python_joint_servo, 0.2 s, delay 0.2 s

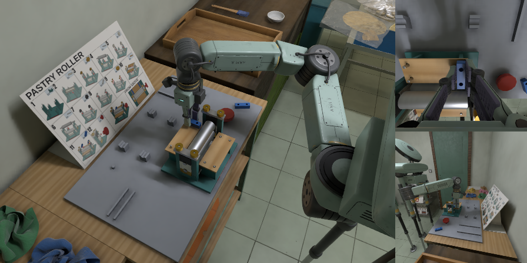R joints 72 102 -77 107 -74 98 38, 669 -131 118, 0 0 -100, -1 -100 0, 15. Torso joints 620. Camera 345 428 845, 29 -56 -77, -88 -47 0
arm.servo_j([1.254, 1.788, -1.350, 1.869, -1.297, 1.713, 0.665])
arm.gripper.move(0.015)
torso.move(0.620)

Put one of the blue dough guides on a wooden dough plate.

arm.servo_j([1.256, 1.781, -1.358, 1.876, -1.305, 1.705, 0.667])
arm.gripper.move(0.009)
